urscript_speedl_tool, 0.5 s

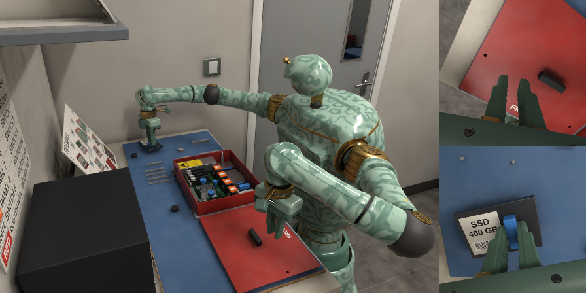R -295 650 1289, 1 100 0, 62 0 -79, 13. L 142 575 641, 1 100 0, -66 1 75, 14. Base. Camera 703, 0 46 89, 100 -1 0

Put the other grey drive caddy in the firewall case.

speedl(in_tool([0.060, 0.169, -0.072, 0.00, 0.00, -1.27]), a=5) # right
rq_move(255) # right
speedl(in_tool([0.000, 0.000, 0.000, 0.00, 0.00, 0.00]), a=5) # left
rq_move(222) # left
set_base([0.000, 0.000, 0.000])
